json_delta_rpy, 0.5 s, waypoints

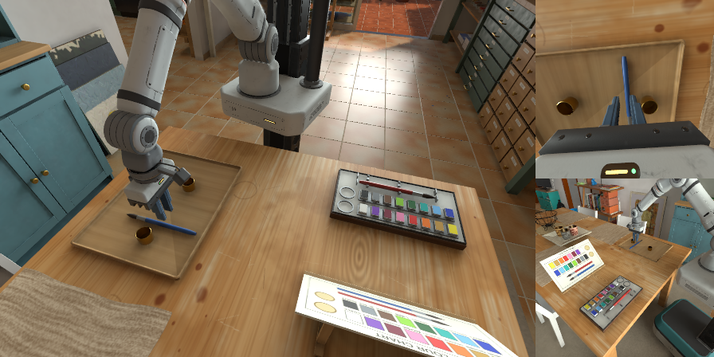R 640 102 65, 0 1 -100, 97 23 0, 18. Camera 866 519 574, -62 -36 -70, -52 86 1

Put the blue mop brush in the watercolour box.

{"arm": {"position": {"x": 6.9, "y": -8.0, "z": -16.9}, "rotation": {"roll": -0.1, "pitch": -0.1, "yaw": 0.0}}}
